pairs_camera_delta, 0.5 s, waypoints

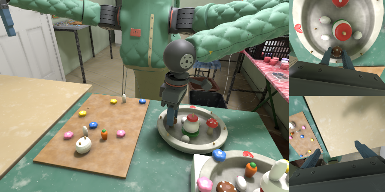R -449 -197 536, -1 86 51, -97 -14 21, 110. L 91 73 585, -1 86 51, -43 45 -78, 33. Camera 406, 1 -86 -51

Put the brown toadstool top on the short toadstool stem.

R: position x=+0 y=+0 z=+0 rotation rx=-0.1 ry=+0.0 rz=+0.0 | L: position x=+0 y=+0 z=+1 rotation rx=+0.0 ry=+0.0 rz=+0.0 grip=+15
